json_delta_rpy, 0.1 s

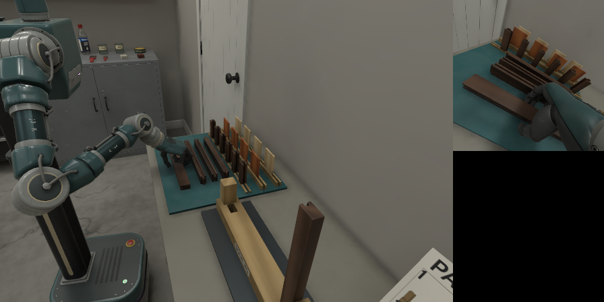R 408 -87 26, 2 16 -99, 99 14 4, 42, tips 15 19 124, 24 76 125, 7 76 125, -10 40 66, -22 39 59. Base. Camera 425 -944 571, 17 85 -51, 98 -19 1

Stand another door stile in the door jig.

{"arm": {"position": {"x": 0.4, "y": -0.1, "z": -0.3}, "rotation": {"roll": 0.0, "pitch": 0.4, "yaw": 0.0}, "grip": 0.43}}
